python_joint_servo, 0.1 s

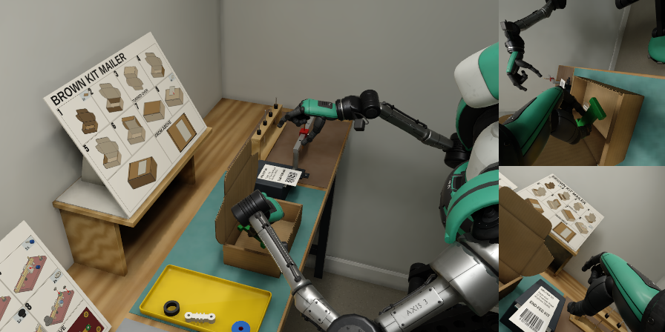R joints 4 41 2 130 32 -50 15, 521 -237 206, 57 13 -81, 79 20 58, 47, tips 15 4 125, 15 89 125, 6 44 74, -10 40 66, -22 39 60. L joints 46 35 -43 95 84 -70 -88, 510 55 89, 45 -21 -87, 42 91 0, 11, tips 15 -27 124, 16 -60 125, 7 -45 62, -10 -43 55, -22 -42 51. Torso joints 304. Base. Camera 205 873 871, 31 -77 -56, -93 -38 1
right.servo_j([0.078, 0.708, 0.035, 2.260, 0.560, -0.866, 0.258])
right.gripper.move(0.047)
right.move_thumb(0.015, 0.004, 0.125)
right.move_index(0.015, 0.089, 0.125)
right.move_middle(0.006, 0.044, 0.074)
right.move_ring(-0.010, 0.040, 0.066)
right.move_little(-0.022, 0.039, 0.060)
left.servo_j([0.796, 0.607, -0.753, 1.662, 1.459, -1.216, -1.529])
left.gripper.move(0.011)
left.move_thumb(0.015, -0.027, 0.124)
left.move_index(0.016, -0.060, 0.125)
left.move_middle(0.007, -0.045, 0.062)
left.move_ring(-0.010, -0.043, 0.055)
left.move_little(-0.022, -0.042, 0.051)
torso.move(0.304)
base.move(0.000, 0.000, 0.000)

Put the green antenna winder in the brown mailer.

right.servo_j([0.078, 0.709, 0.035, 2.259, 0.561, -0.865, 0.257])
right.move_middle(0.006, 0.044, 0.075)
right.move_ring(-0.010, 0.041, 0.066)
right.move_little(-0.021, 0.039, 0.060)
left.servo_j([0.794, 0.561, -0.779, 1.603, 1.442, -1.198, -1.571])
left.gripper.move(0.000)
left.move_thumb(0.017, -0.043, 0.120)
left.move_index(0.018, -0.046, 0.121)
left.move_middle(0.007, -0.045, 0.063)
left.move_ring(-0.010, -0.044, 0.055)
